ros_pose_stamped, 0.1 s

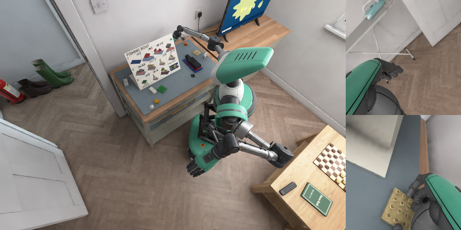R 581 -553 19, 1 1 -100, 83 56 2, 34, tips 15 13 110, 15 80 111, 6 43 74, -10 40 66, -22 39 59. L 245 500 265, 0 1 -100, -77 -64 0, 96, tips 15 12 123, 21 -106 124, 4 -106 125, -13 -107 122, -28 -104 102. Base. Camera 379 674 1054, 4 -46 -88, -98 -17 4
right_pose: {position: {x: 0.5807, y: -0.5533, z: 0.0187}, orientation: {x: 0.467, y: 0.884, z: 0.007, w: 0.004}}
right_gripper: {position: 0.0338}
right_thumb: {thumb_x: 0.0154, thumb_y: 0.0129, thumb_z: 0.1105}
right_index: {index_x: 0.0150, index_y: 0.0803, index_z: 0.1113}
right_middle: {middle_x: 0.0060, middle_y: 0.0430, middle_z: 0.0741}
right_ring: {ring_x: -0.0100, ring_y: 0.0399, ring_z: 0.0659}
right_little: {little_x: -0.0217, little_y: 0.0394, little_z: 0.0594}
left_pose: {position: {x: 0.2448, y: 0.4999, z: 0.2653}, orientation: {x: -0.905, y: 0.426, z: 0.001, w: 0.003}}
left_gripper: {position: 0.0960}
left_thumb: {thumb_x: 0.0151, thumb_y: 0.0120, thumb_z: 0.1231}
left_index: {index_x: 0.0211, index_y: -0.1057, index_z: 0.1242}
left_middle: {middle_x: 0.0040, middle_y: -0.1063, middle_z: 0.1253}
left_ring: {ring_x: -0.0125, ring_y: -0.1068, ring_z: 0.1216}
left_little: {little_x: -0.0281, little_y: -0.1044, little_z: 0.1022}
base: {forward: 0.0000, left: 0.0000, turn_left: 0.000}

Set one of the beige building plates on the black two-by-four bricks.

right_pose: {position: {x: 0.5807, y: -0.5530, z: 0.0182}, orientation: {x: 0.467, y: 0.884, z: 0.007, w: 0.004}}
right_gripper: {position: 0.0333}
right_thumb: {thumb_x: 0.0154, thumb_y: 0.0143, thumb_z: 0.1090}
right_index: {index_x: 0.0152, index_y: 0.0802, index_z: 0.1122}
right_middle: {middle_x: 0.0060, middle_y: 0.0431, middle_z: 0.0742}
right_ring: {ring_x: -0.0101, ring_y: 0.0400, ring_z: 0.0658}
right_little: {little_x: -0.0214, little_y: 0.0395, little_z: 0.0597}
left_pose: {position: {x: 0.2446, y: 0.4999, z: 0.2653}, orientation: {x: -0.905, y: 0.426, z: 0.002, w: 0.003}}
base: {forward: 0.0001, left: 0.0001, turn_left: 0.000}
